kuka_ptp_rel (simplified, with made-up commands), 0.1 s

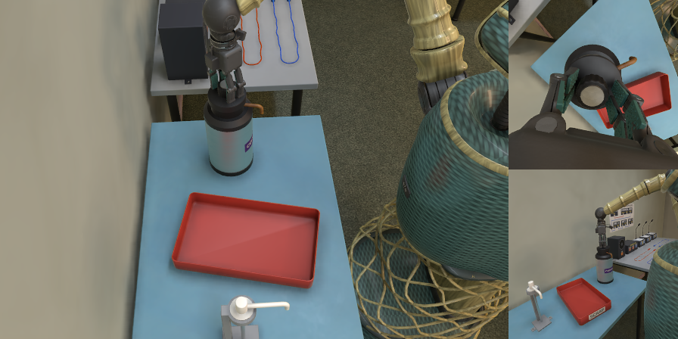R joints 160 27 22 107 145 67 172, 665 -240 313, -1 -1 -100, -61 80 0, 59. Torso joints 452. Camera 631 687 1198, -2 -59 -81, -100 4 0

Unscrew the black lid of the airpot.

GRIP(19.9)
